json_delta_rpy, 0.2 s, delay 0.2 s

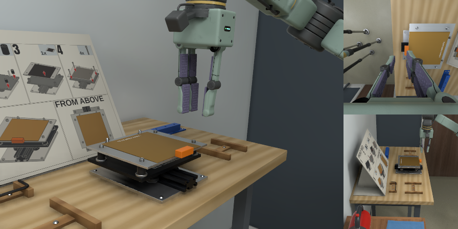R 365 454 161, 1 1 -100, 78 62 1, 28. Base. Camera -159 628 259, 95 -24 -21, -23 -97 5

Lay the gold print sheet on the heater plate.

{}
